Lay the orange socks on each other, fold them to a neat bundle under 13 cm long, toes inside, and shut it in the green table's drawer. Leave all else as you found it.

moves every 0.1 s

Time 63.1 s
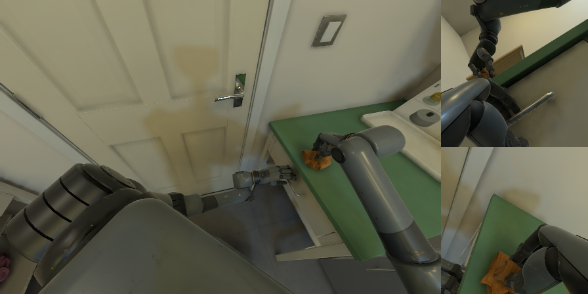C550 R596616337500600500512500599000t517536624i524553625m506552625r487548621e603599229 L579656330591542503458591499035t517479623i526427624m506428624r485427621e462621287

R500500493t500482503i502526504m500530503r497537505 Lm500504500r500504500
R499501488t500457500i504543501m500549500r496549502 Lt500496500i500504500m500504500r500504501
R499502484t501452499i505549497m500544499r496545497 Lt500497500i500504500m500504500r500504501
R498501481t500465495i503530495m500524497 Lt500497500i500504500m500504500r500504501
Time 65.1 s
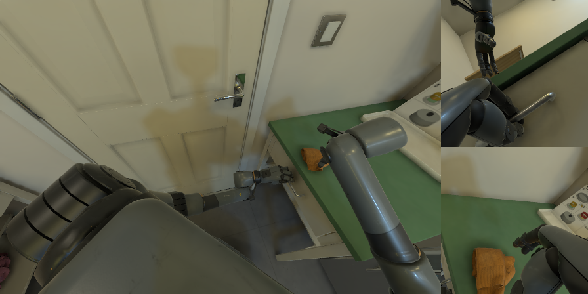C550 R596605329497600505569499573096t517488622i529605624m506606625r482606621e598602232 L579656330591542502458591499000t517458623i524447625m506449624r487451621e462620287

R502500508501515501500 Lt503477488i499517492m500507496
R502500507502515501500 Lt503477489
R502500507502515501500 Lm500506497
R502500508501515501500e495496513
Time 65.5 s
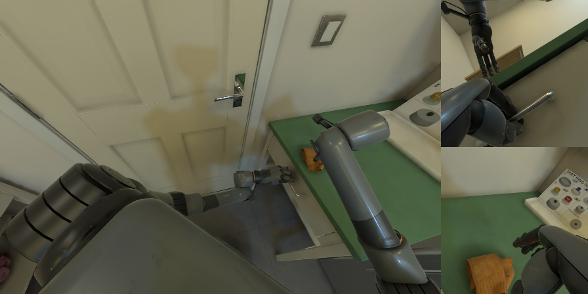C550 R597605333496600508583499555096t517488622i529605624m506606625r482606621e595602238 L579656330591542502458591499000t517456622i524447625m506450623r487452621e462620287

R503500508501515501500
R502502508501515501500
R502503508501515501500
R502508507501514501500
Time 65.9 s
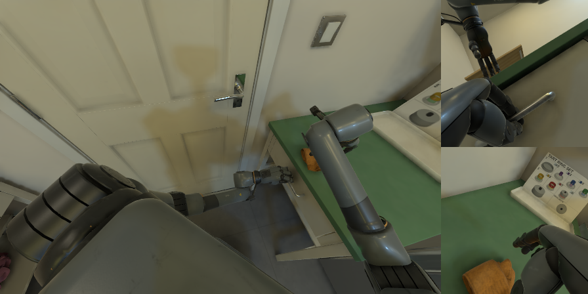C550 R599606337497599510595500532096t517488622i529605624m506606625r482606621e592601244 L579656330591542502458591499000t517456622i524447625m506450623r487452621e462620287

R502514507501513500500
R501520504501508500500
R500524502
R500526500
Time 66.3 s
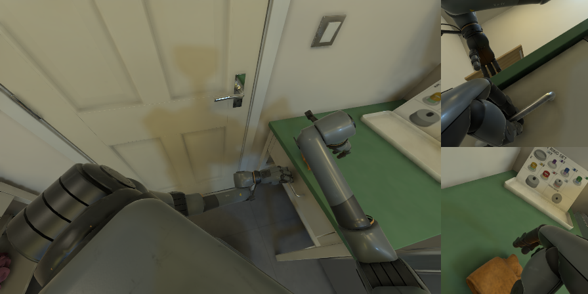C550 R599616338497599512597500523096t517488622i529605624m506606625r482606621e589603245 L579656330591542502458591499000t517456622i524447625m506450623r487452621e462620287

R500525499
R500523500
R500520500
R499512500
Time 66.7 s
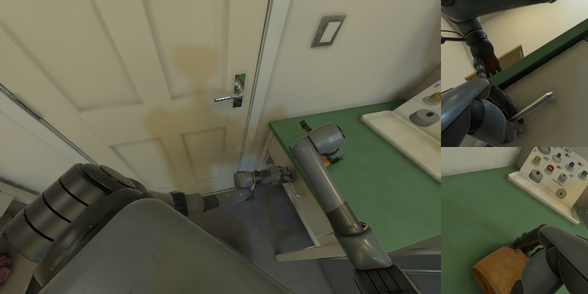C550 R599625338497599512597500523096t517488622i529605624m506606625r482606621e587606242 L579656330591542502458591499000t517456622i524447625m506450623r487452621e462620287

R499504500
Re503499499
hold
hold
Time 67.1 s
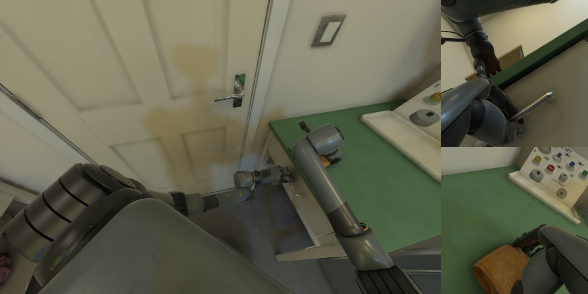C550 R599625338497599512597500523096t517488622i529605624m506606625r482606621e588606241 L579656330591542502458591499000t517456622i524447625m506450623r487452621e462620287

hold
Rm500499500
hold
R499499499
hold
R499499500
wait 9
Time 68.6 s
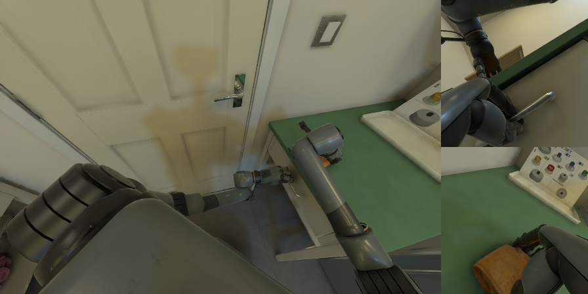C550 R599625338497599512597500523096t517488622i529605624m506606625r482606621e588606241 L579656330591542502458591499000t517456622i524447625m506450623r487452621e462620287

Rt500510502i500497501m500497500r500497500 L492500499
Rt500515502i499491501m500491500r501491500 L483500497
Rt500517501i499489501m500488500r501488500 L472500494
Rt500513500i499488500m500488500r501488500 L463500492
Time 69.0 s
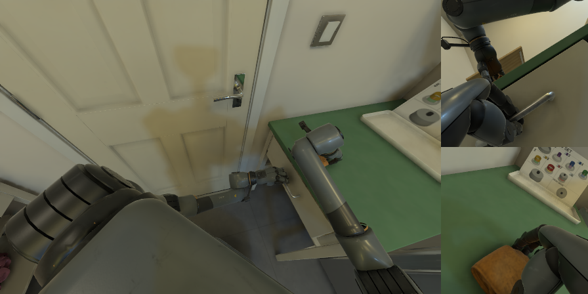C550 R599625338497599512597500523080t517501624i528597625m506599624r483598621e587606241 L573656329591542502458591499000t517455622i524447625m506450623r487452621e456621285

Rt500511500i499490500m500488500r501488500 L458500491
Rt500513500i499489500m500488500r501488500 L456500490
Rt500516500i499489500m500488500r501488500 L455500490
Rt500514500i499489500m500488500r501488500 L454500490
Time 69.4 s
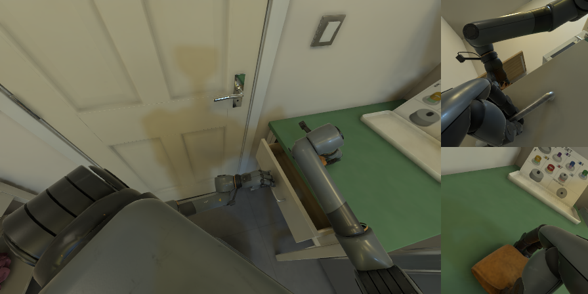C550 R599625338497599512597500523051t517516624i527583625m506584625r484583621e588606241 L557656325590543502457590499000t517455622i524447625m506450623r487452621e441621280

Rt500510500i499489500m500488500r501488500 L455500490i499518492
Rt500501500i499488500m500488500r501488500 L455500491
Rt500502500i499494500m500495500r500495500 L455500491
Rt500503500i499494500m500495500r500495500 L455500491
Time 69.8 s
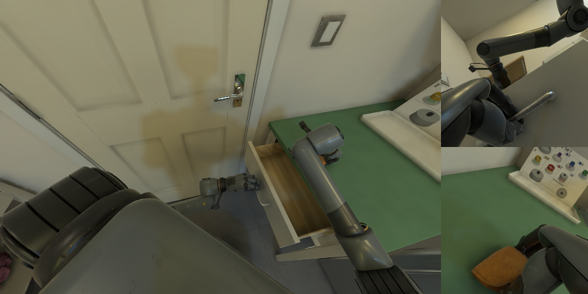C550 R599625338497599512597500523031t517523624i526571625m506571625r485570621e588606241 L537656320590543502457590500000t517455622i524447625m506450623r487452621e427618274

Rt500505499i500496499m500499500r500495500 L457500491
Rt501516496i499489498m500495499r501494500 L461500492
Rt502525492i499485495m500492497r500495500 L470501494
Rt502518495i499489497m500493498 L478501496
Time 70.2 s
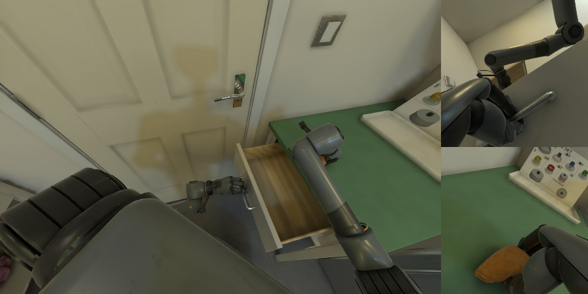C550 R599625338497599512597500523012t517535621i525562623m506566623r486564621e588606242 L524656317591542502458591500000t517455622i524446625m506450623r487452621e418613269

Rt501509497i500494498m500496499r500497500 L487500499
Rt501503499i500497499m500498500r500497500
Rt500501500i500498500
Rt500499501i500499501m500499501
Rt500499501i500500501m500500501 L497500501500499500500
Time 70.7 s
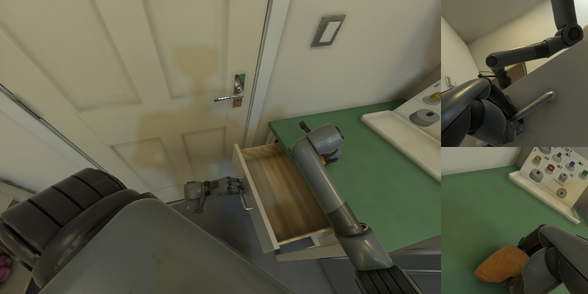C550 R599625338497599512597500523015t517532622i525563624m506565624r486561621e588606241 L522656316591542502458591500000t517455622i524446625m506450623r487452621e416612269

Rt500499500i500499500r500498500
Rm500499500r500497500
hold
hold
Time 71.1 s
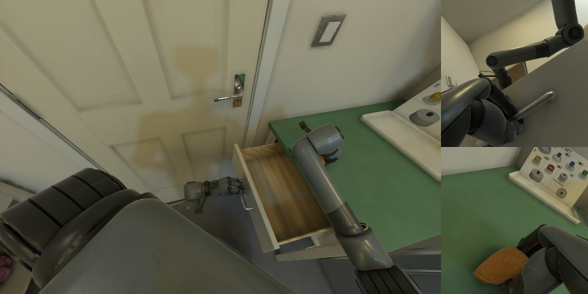C550 R599625338497599512597500523018t517530623i525563624m506565625r486559622e588606242 L522656316590543503457591499000t517455622i524447625m506450623r487452621e416612268

R499498500t500500501
R499491500
R500483500 Li499517492
R500474500
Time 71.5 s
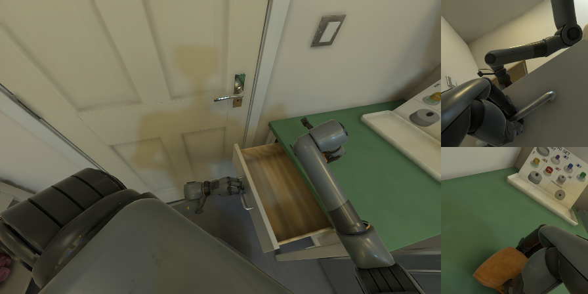C550 R599621338497599512597500523019t517528624i525563624m506565625r486559621e588605242 L522656316590543503458591499000t517455622i524446625m506450623r487452621e416612268

R499469500
R499472500
R499479500
R500489500
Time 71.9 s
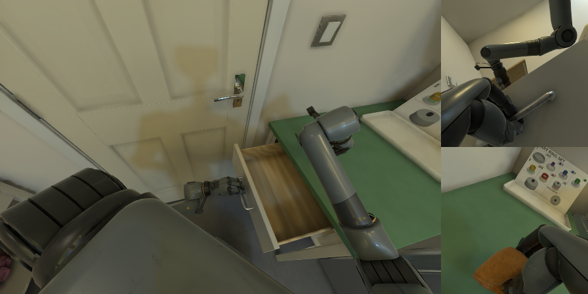C550 R599610338497599512597500523019t517528624i525563624m506565625r486558621e589602246 L522656316590542503458591499000t517455622i524447625m506450623r487452621e416612268

hold
hold
hold
R490501498499496500500
R480502495497491501500e501502496
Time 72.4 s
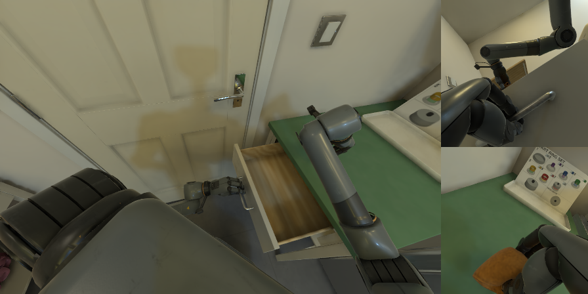C550 R599609338497599512597500524019t517528624i525563624m506565625r486559621e589602246 L522656316590543503457591499000t517455622i524447625m506450623r487452621e416612268

R469502492496486502500
R461503489495482502500
R456504488493479502500
R454505487493478502500
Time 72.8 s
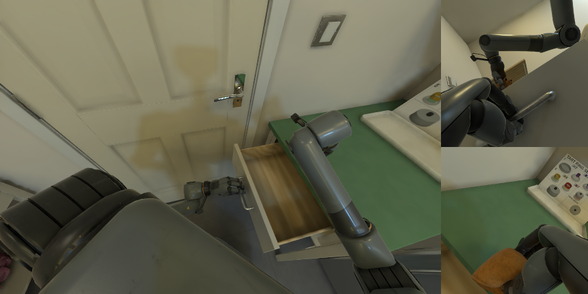C550 R582611333493600502587505549019t517528624i525563624m506565625r486558621e587605244 L522656316590543503458591499000t517455622i524447625m506450623r487452621e416612268

R454508488493478503500 L497500501
R456514489493478503500
R465527491494483502500e497507490
R477540494496488502500e500508484
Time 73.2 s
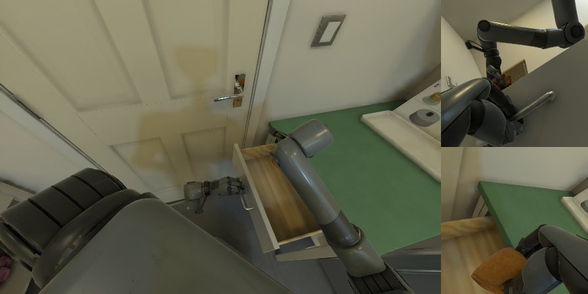C550 R564618328491599490569513572019t517528624i525563624m506565625r486558621e585608242 L522656316590542503458591499000t517455622i524447625m506450623r487452621e416612268

R490549497
R499551500500498501500
R503551501
R503551501
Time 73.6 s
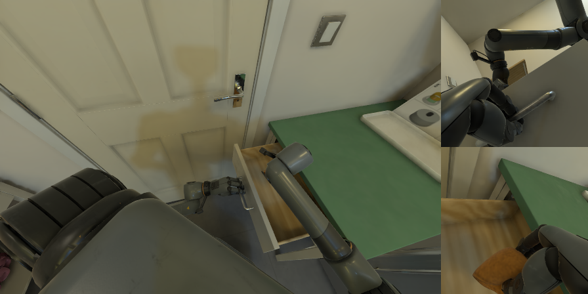C550 R562636327490599488564516575019t517528624i525563624m506565625r486558621e584611234 L522656316590543503457591499000t517455622i524447625m506450623r487452621e416612268

R503551501
R503549501e499504491
R502541501
R501531501
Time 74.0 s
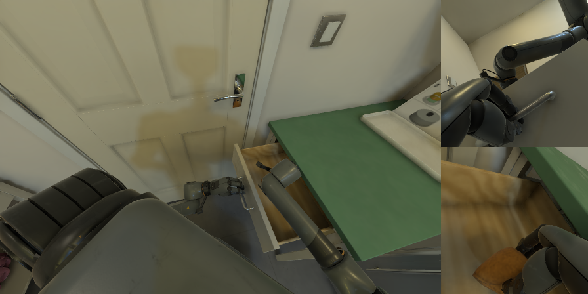C550 R563658328490599488564516575019t517528624i525563624m506565625r486558621e583613230 L522656316590543503457591499000t517455621i524447625m506450623r487452621e416612268

R500523500
R500518500
R500510500
hold
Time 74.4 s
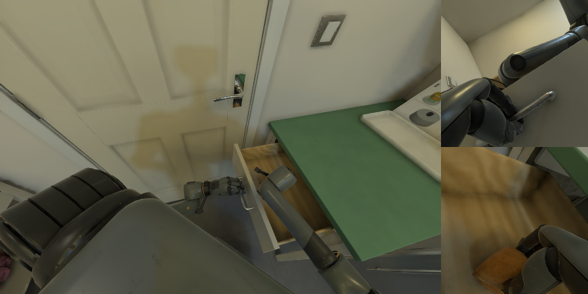C550 R563667328490599488564516575019t517528624i525563624m506565625r486558621e582614229 L522656316590543503457590499000t517455621i524447625m506450623r487452621e416612268

hold
hold
Rt500497500i500504501m500504501r500505500
Rt500488500i501514501m500513501r499516501
Rt500482499i502520500m500514500r498521500
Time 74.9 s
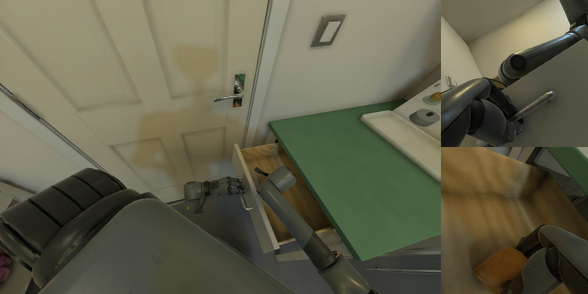C550 R563667328490599488564516575033t517522624i526571625m506572626r486568622e582614229 L522656316590543503457591499000t517455622i524447625m506450623r487452621e416612268

Rt500483499i502517499m500513499
Rm500510499r499510499
Rt500496500i500504500r499508499
hold
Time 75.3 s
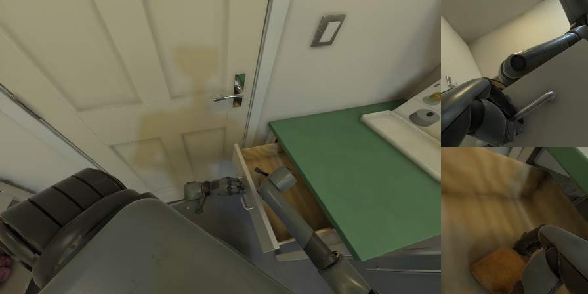C550 R563667328490599488564516575059t517509623i527584624m506584625r484582621e582614229 L522656316590543503457591499000t517455622i524447625m506450623r487452621e416612268

hold
Rr500501500
hold
R500495500
R500488500
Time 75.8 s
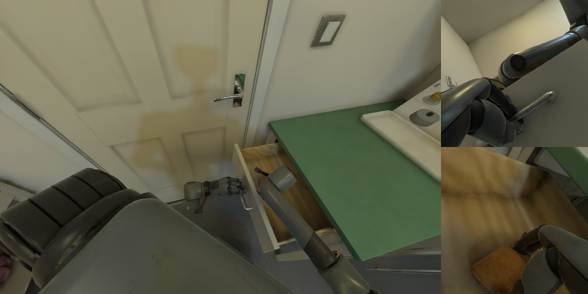C550 R563667328490599488564516575060t517509623i527585625m506585624r484585621e582614229 L522656316590543503457591499000t517455621i524447625m506450623r487452621e416612268

R499479500
R498470500
R497461500e506495506
R497454500
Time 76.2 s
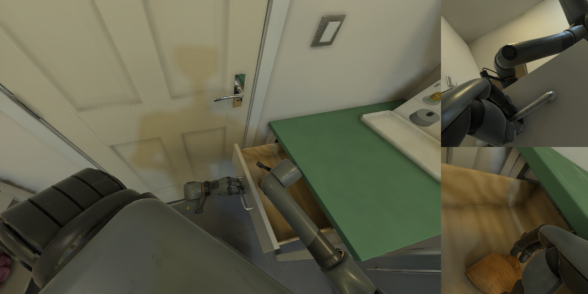C550 R563654328490599489564515575060t517509624i527585625m506585624r484585621e583613230 L522656316590543503458591499000t517455622i524447625m506450623r487452621e416612268

R497451499
R496449499
R496449499
R498450499e503491519
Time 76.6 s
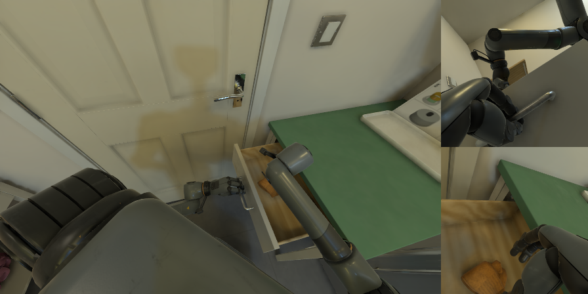C550 R562633327490599489564515575060t517509624i527585625m506585624r484585621e584611235 L522656316590542503458591499000t517455621i524447625m506450623r487452621e416612268

R505452497500500499500e506489516
R515455495501500498500e509490510
R529466491502500498500e514492497
R542478488503500497500e520494484
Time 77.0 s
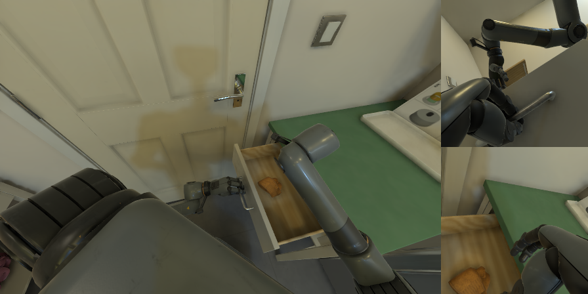C550 R568615325492599491565512575060t517509624i527585625m506585624r484585621e589607238 L522656316591542503458591499000t517455622i524447625m506450623r487452621e416612268

R549486486503500496500
R551488486504500496500
R549489487504500496500
R546490488504500496500
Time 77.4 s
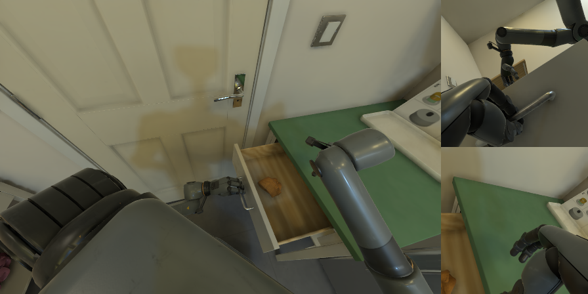C550 R587610320496600496565505576060t517509624i527585625m506585624r484585621e597605227 L522656316590543503457591499000t517455621i524447625m506450623r487452621e416612268

R536492490503500497500
R526495492502500498500
R513497496
R504499499
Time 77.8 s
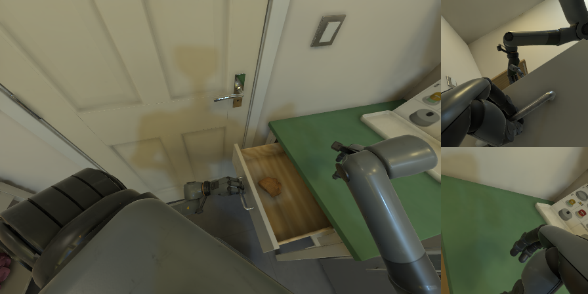C550 R601607316500600500565500576060t517509624i527585625m506585624r484585621e600604220 L522656316590543503457591499000t517455621i524447625m506450623r487452621e416612268

hold
hold
R489500501499497500500 L492500500
R478501502498493500500 L487500498
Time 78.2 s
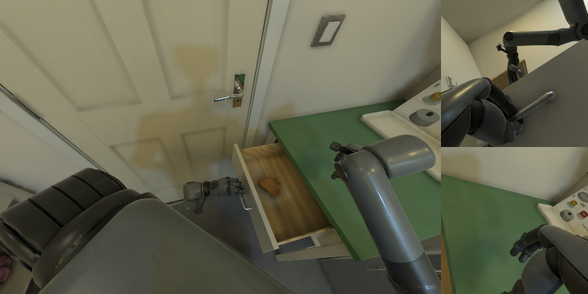C550 R600607316500600499564501577060t517509624i527585625m506585624r484585621e600604221 L522656316590543503457590499000t517455621i524446625m506450623r487452621e415612268

R464501503496487499500 L484500498
R454501504494483499500 L484500498
R448502505494482499500e497497519 L484500498
R447504505494481499500 L485500498
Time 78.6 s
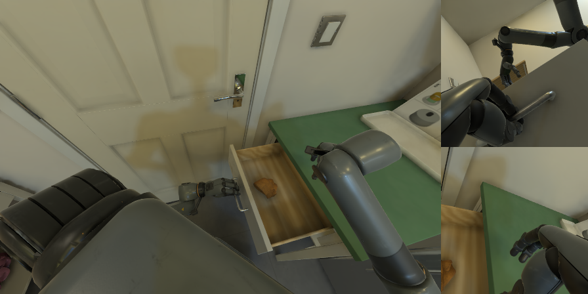C550 R580608318503600491542507591060t517509624i527585625m506585624r484585621e599604227 L516656315590543503457590499000t517455621i524446625m506450623r487452621e413610266

R448509505494481500500
R453517504494483500500 L494500500
R467531504496488500500
R482542504498493500500
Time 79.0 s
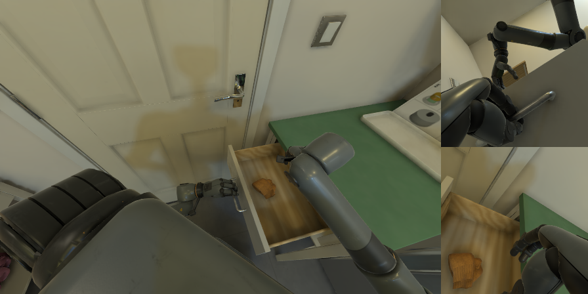C550 R563618319506599485522514597060t517509624i527585625m506585624r484585621e596605232 L515656314591542502458591499000t517455621i524446625m506450623r487452621e412610266

R493549503499497501500 L497500501
R498551502
R500551502
R501550502
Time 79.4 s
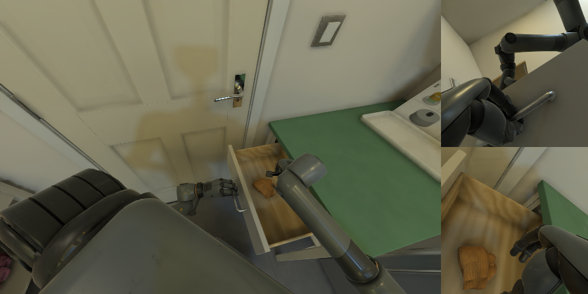C550 R562640321506599484520515597060t517509624i527585625m506585624r484585621e593608226 L515656314590543502457591499000t517455621i524446625m506450623r487452621e412610266

R502549502
R503546502e497505491
R503537502e498503494
R503529501e498503496
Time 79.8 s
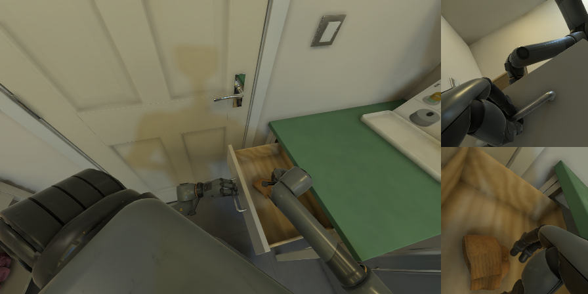C550 R563657321505599484520514597060t517509624i527585625m506585624r484585621e591611222 L515656314590543502457591499000t517455621i524447625m506450623r487452621e412610266

R501521501
R500516500
R499509500
hold
